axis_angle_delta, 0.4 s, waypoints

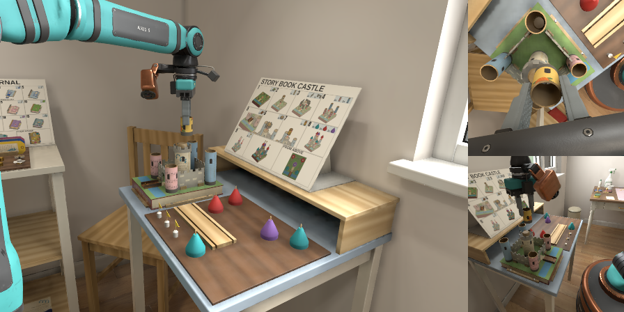R 469 392 240, 1 -1 -100, -23 -97 1, 35. Camera 335 -547 415, 28 91 -29, 96 -28 4

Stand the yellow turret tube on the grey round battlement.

position: -0.9 2.8 -2.4; rotation: 0.90 0.35 0.24 0.5; gripper: 3.2
